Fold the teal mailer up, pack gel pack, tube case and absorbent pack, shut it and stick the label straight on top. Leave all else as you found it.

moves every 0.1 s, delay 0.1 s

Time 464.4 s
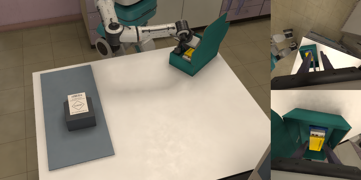C547 R578748550538583541426500567070e478694516 L621699566483597481574500433040e604660644

R500497500 L500498500
R500492500e500492500 L500492500e501494500
R500484500e500483500 L500484500e501485500
R500477500e501478500 L500477500e500479499
R500473500e501476500 L500474500e498476498
R500475500e501477500 L500476500e498476499
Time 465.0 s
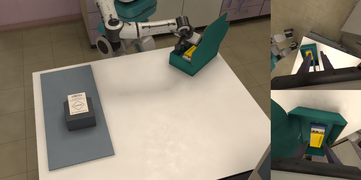C547 R578741550538583541426501567070e478688516 L621693566483597481574500433040e604654643

R500479500e500479500 L500478500e499479499
R500480500e500480500 L500479500e500480499
R500480500e500480500 L500480500e500480500
R500482500e500481500 L500483500e501481501
R500488500e500484500 L500488500e503485503
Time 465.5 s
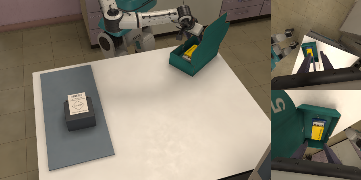C547 R578728550538583541426501567070e478676516 L621680566483597481574500432040e603642643

Le503493503
hold
hold
hold
R500499500
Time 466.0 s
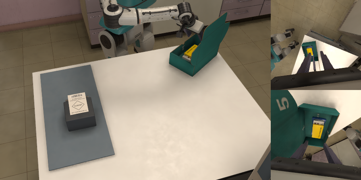C547 R578726550538583541426500567070e478672516 L621677566483597481574500433040e604638644

R495497494500500501492 L500504500
R482492477 L499516500
R470487463499501501483 L499526500
R465486459 L499528499
R466485460499500502492e472491497 L498528500
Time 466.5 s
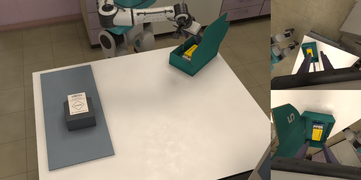C547 R571723541537584540426500568053e471671515 L621684566483597481574500432040e607641646

R468485458e479489498 L498528500
R474484456498499502495 L499528500
R485484453 L499525500
R497484453499500502500 L499520500e504507505
R508485456 L500513500e502503503
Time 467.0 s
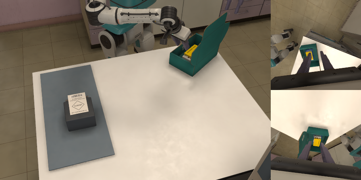C547 R556714518535585539426500567040e462666514 L620698566483597481574500433040e611649649

R512488465498500501500 L500506500
R509493478 L500503500
R505497489
R502499495
R502500498
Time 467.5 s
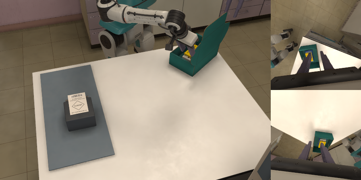C547 R560709502534586538426500567040e474663515 L620702566483597481574500433040e611650650

hold
hold
hold
R504511505 L497512498
R509523510500500500494 L495525495500500500494
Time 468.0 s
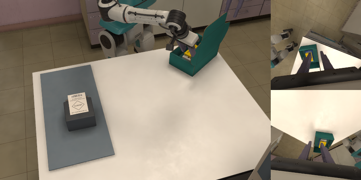C547 R560709501534586537426500567040e475663515 L620702566483597481574500433040e611650650

R511528512 L495532494
R511526511500500500486 L496529494500500500486
R507519508 L496521496
R504510504 L497512498
R502504502
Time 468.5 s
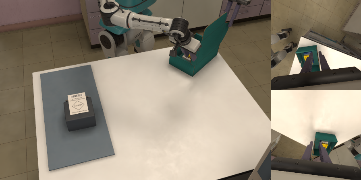C547 R565721506534587537426500567026e476669515 L617716563482597481574500433026e612657649

L500501500
hold
R500499500500500500474 L500500500500500500474
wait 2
R500500500
hold
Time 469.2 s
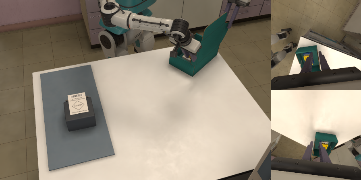C547 R566722507534587537426500567017e476669515 L617717563483597481574500432025e612658649

hold
hold
hold
R496500504500513501500e477496496 L496500502500487500500e504495511
R493500508500526501500e457495494 L492500505500474500500e507491520
R491500512500531500500 L489500506500469500500
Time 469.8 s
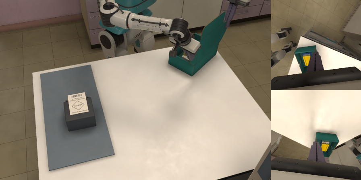C547 R565722507536587535431500573002e472668515 L616717564484597480579500438002e613657651

R494500513500531501500 L488500505500469500500
R496500513501531501500 L489500503500468500500
R497500514501530501500 L488499501500469501500
R498500515501530501500 L488499499500469501500e498490499
R500500515501531501500 L488499498500469500500e496487494
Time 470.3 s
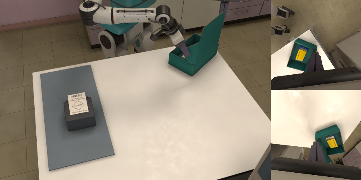C547 R562722514550586508483500599002e453666514 L610717566498597474600500492002e615653659

R502500514501531501500 L488499497500469500500e494488489
R504500514501530501500 L488500496500469500500e493490486
R505501514501530501500 L489500494500469500500e491491482
R506501513501530501500 L490499492500469500500e489491479
R508501512501530501500 L490499491500470500500e487492476
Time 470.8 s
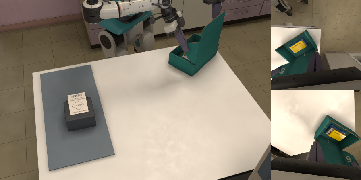C547 R563722521546586479541500591002e460663514 L604717564513597477587500549002e612647653

R508501511501528501500 L491499492500472500500
R505502508499517499500 L493500495498482499500
R501503505498505498500 L495501499497494497500
R497504504496500496500 L495502503495500495500
R495505505494499494500 L494504504494501493500
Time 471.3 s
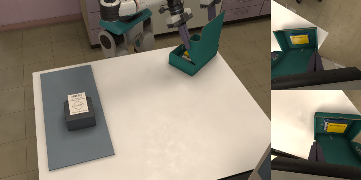C547 R566722525537585461573500569002e475663515 L600718562523596482561500579002e607644645

R495507505493500492500 L494505505492501491500
R495508506492500491500e496508499 L493506506491500490500e502498505
R494510506490500490500 L493508506490500488500e500496502
R494511506489499490500 L492510506489500487500e498497498
R494513506489499489500 L492511507488501486500
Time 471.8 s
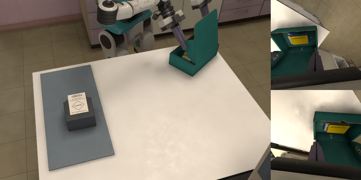C547 R563725528550570449573498569002e472668515 L597721565538587468562502579002e609643649

R494514506488500487500 L492513507488501485500
R495515505486500486500 L492515506486500484500
R496515505486500487500e508530507 L493515505486500485500
R497510504492500492500e507517505 L495510503491500490500
hold
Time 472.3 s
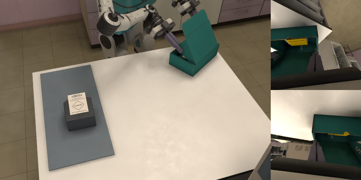C547 R560732531565541436572495570002e473683517 L592728569558563449563504578002e606649641

hold
L500500499
L499500499500501499524
R500501500499498502500
R500501499498497502500 L498497501
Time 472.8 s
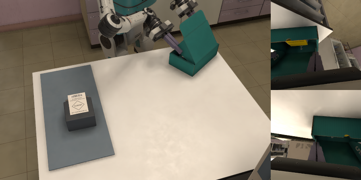C547 R559733531566538435572495570002e473684517 L592729570560561448563504578002e606650640

R500501499498497502500 L488482513504504500500e500482507
R499501498498498502500 L483466526510508500507e501464520
R499501498498498502500 L495463526519515499500e506457540
R499501498498498502500 L510469520527521500500
L517473512529524501500
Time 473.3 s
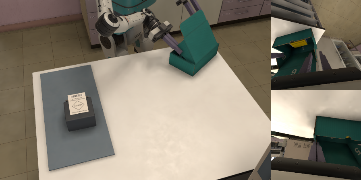C547 R559733531569538438568499574002e471682516 L588716579552570451575489565032e607638648

L517475506527526501504
L514476497525527502500
L511477489524529503500
L508480481523530504500
L505483476523532504500
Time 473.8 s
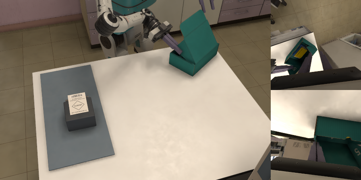C547 R559733531569538438567500574002e470682516 L596703578528591471596474510036e608628665

L493490468521534505500
L480498460518534507500
L472505457514532507500e474516439
L470508459512529507500e467518442
L472510467509524506500e468519453
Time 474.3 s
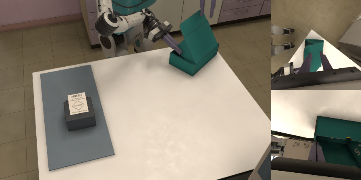C547 R559733531569538438567500574002e470682516 L587700559505600494584493447036e600634639

L479512486503514501500e486509481
L487512504496504495500
L491512511491500490500
L492514510489500488500
L494517507488500487500
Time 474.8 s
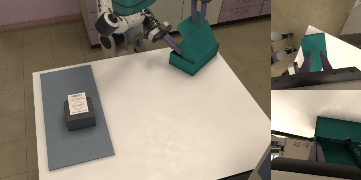C547 R559734531569536438567500574002e470682516 L577706555511599491573486433035e594636631

L497519505488500488500
L500520502490500490500e498492504
L503520500495500493500e497498499
L505519498502500500500e501509495
L507520496507500507500e504518492
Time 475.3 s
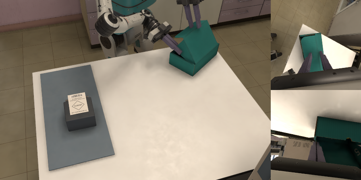C547 R559734531569536438567500574002e471682516 L576714556528592474568462437035e595631635

L510518493510499511500e503522490
R500500499 L509517493510500511500
L507513496506500506500
L504509499
hold
